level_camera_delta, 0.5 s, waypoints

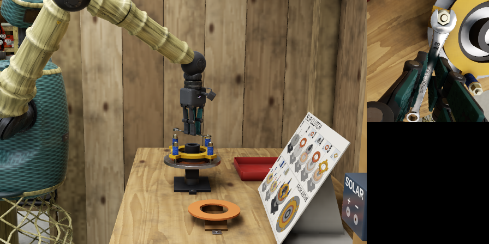R 36 340 1629, 0 100 0, -70 0 -71, 13. Base. Camera 512, 0 19 98, 100 -1 0

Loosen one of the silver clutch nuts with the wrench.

R497499500499497501487 B500500500
